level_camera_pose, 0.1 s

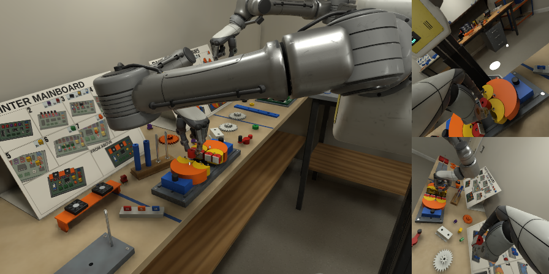R 63 280 1151, 0 100 0, -92 0 -39, 11, tips 15 31 134, 17 68 135, 7 49 68, -11 46 61. L -41 442 798, 1 100 -1, -82 1 57, 10, tips 15 -32 134, 16 -68 136, 7 -49 69, -11 -46 61. Base. Camera 533, 0 45 89, 100 0 0
R516570538500600500408500461011t500500500i500500500m500500500r500500500 L490611449501600499418501557010t500500500i500500500m500500500r500500500 B500500500

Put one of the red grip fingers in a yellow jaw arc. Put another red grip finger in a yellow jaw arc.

R516570538500600500408500461000t501508499i501494498 L490611450501600499418502558000t499492498i501508498r500501500
